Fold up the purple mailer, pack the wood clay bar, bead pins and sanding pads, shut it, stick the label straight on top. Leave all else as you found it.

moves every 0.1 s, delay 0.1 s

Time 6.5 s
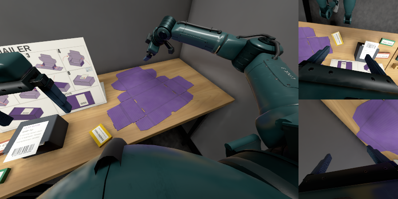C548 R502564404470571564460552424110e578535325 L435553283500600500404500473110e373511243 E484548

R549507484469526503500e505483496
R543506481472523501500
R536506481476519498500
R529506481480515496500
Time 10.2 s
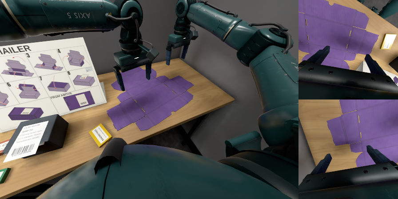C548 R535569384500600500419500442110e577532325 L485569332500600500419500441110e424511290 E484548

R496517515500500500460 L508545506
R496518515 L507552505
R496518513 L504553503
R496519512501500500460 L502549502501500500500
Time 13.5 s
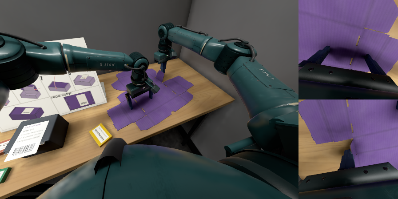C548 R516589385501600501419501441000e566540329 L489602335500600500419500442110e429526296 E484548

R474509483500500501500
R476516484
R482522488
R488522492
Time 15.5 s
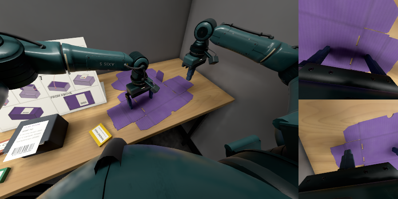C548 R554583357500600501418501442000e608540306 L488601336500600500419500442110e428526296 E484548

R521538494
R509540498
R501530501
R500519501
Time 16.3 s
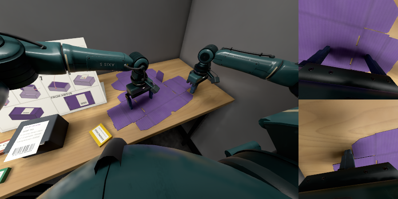C548 R559602356500600501418501442000e612545302 L489602336500600500419500442110e429526297 E484548

hold
R497502498
R494501496
R494497497499499500500
R496493499
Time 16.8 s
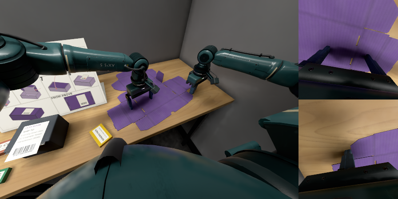C548 R558602355500600501418501442000e612545302 L489602335500600500419500442110e428526296 E484548

R495490498
R494487497
R492484496
R489483494
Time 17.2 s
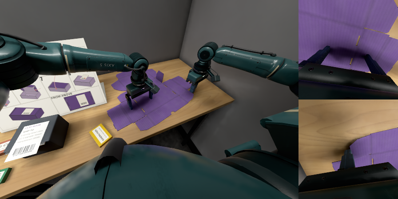C548 R557597354501600501419502442000e611544302 L488602335500600500419500442110e428526296 E484548

R483484490
R478486487499500501500
R472493483
R469501481
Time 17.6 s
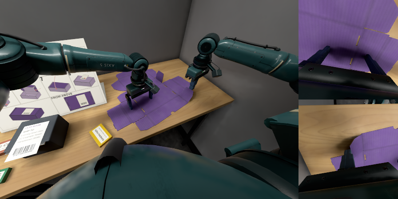C548 R551589350501600501419502442000e609543305 L488602336500600500419500442110e428526297 E484548

R473502483
R475504483e493498508
R477510484
R479516487
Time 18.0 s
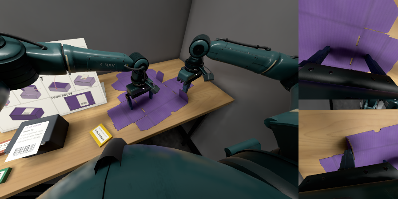C548 R540591342501600501419501442000e606543308 L489603335500600500419500442110e429526297 E484548

R484521490
R489521494500500501500
R495513497
R498503500500500500540
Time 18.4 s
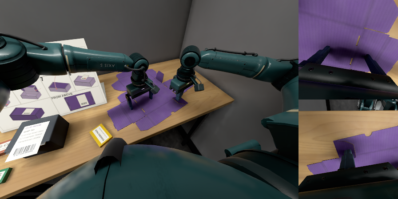C548 R534599338500600501419501442000e604545310 L489603335500600500419500442110e429526297 E484548

R500487501500500500540
R499473504500500500540 L500512500
R494466516499500500540 L500504500
R488467530499500500540 L500494500500500499460
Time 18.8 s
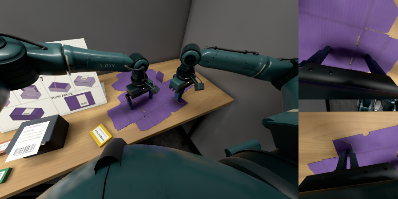C548 R534591338500600501419501442020e602543312 L488603335500600500419500442110e428526297 E484548

R483479542500500500540e473489521 L500480500500500499460e497497499
R481494546500500500540e469493521 L498466500500500500460e496485495
R483514542500500500540 L489461501500500500460e491477492
R486530533501500500540 L478462502500500500460
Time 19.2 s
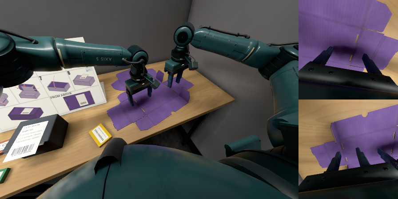C548 R527583355500600500419500442056e590539320 L488592335500600500419500442084e426520294 E484548

R492538519501500500540 L464475503500500500460
R497535507501500500540 L454488504500500500460
R501523501 L448497505499500500460
L448502505499500500460
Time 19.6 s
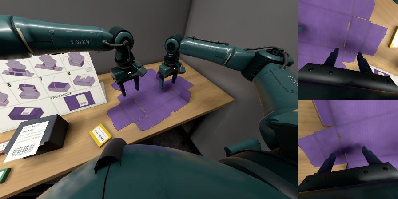C548 R524597362500600500419500442092e587545321 L472583337500600500419501442048e413517289 E484548

L455516504500500500460
L465529504500500501466
L480537502500500501500
R500502500 L493537501e498515503
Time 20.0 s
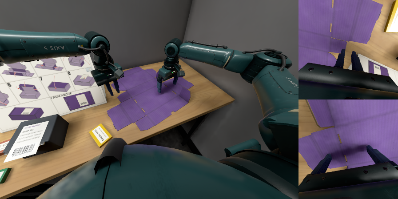C548 R524598362500600501419500442109e588545321 L455591339500600500419500442012e403523286 E484548

R500506500 L499529499e501510503
R500512500 L501518500
R500514500 L500511500
R500514500 L500509501
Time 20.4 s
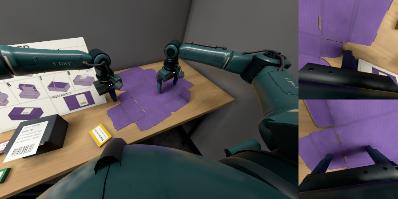C548 R524601362500600501419500442109e587546321 L454601338500600500419500442000e404526287 E484548

R500513500 L500506500
hold
hold
R500513500500500498500 L504503503
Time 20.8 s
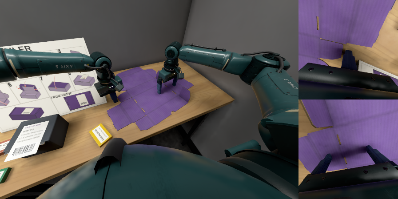C548 R524601363498600501419499442109e588547322 L454602339500600501419500442000e404526288 E484548

L508502505
L511501507
L510500507
L506495505
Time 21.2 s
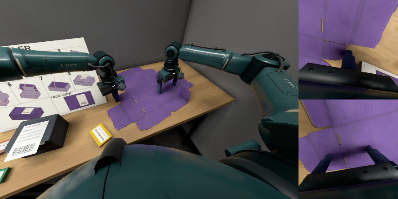C548 R524601363499600500419499442109e588547322 L457602340499600500419499441000e407527290 E484548

R500513500 L506490505
L507484506
L509482507
L514480510
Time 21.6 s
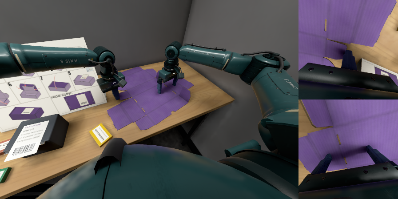C548 R524601363499600500418499442108e588547322 L458597341499600500419499441000e408525290 E484548

L519480513
L526485518
L531493522
L532502523
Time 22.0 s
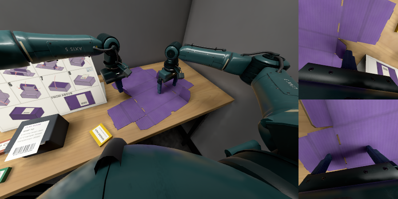C548 R524601363498600500418499442108e588547322 L466590347499600500419499442000e417523293 E484548

L528503522
L526509520
L524516519
L519521515
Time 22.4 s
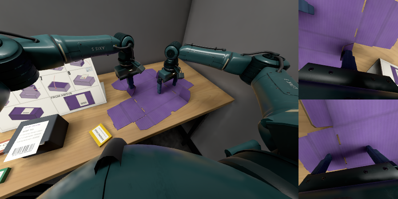C548 R524601363499600500418499442108e587546322 L477593355500600500419500442000e431529297 E484548

L512522510
L506515506
L502504503
L500488501
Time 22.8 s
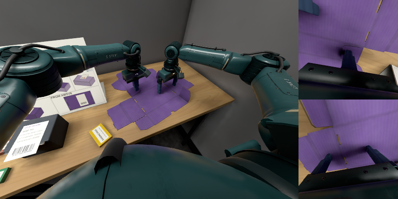C548 R524601363499600500418499442108e588547322 L481599357500600500419500442000e436533299 E484548

L500475499
L503466489e491473494
L505465477
L506475464
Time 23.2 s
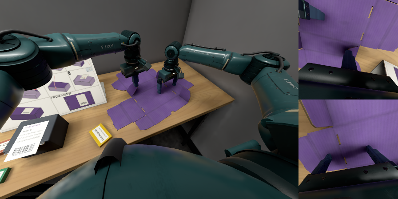C548 R524601363499600500418499442108e587547322 L482586352500600501419500442000e432523296 E484548

L506487455
L504496450
L502500449
L501501449
